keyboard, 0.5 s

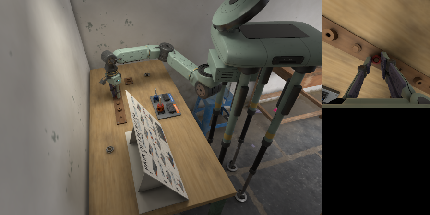R -297 743 994, 0 100 0, -71 0 71, 24. Base. Camera 1657, -2 65 76, 100 3 0

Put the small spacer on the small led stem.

> d7 r22 s1 x6
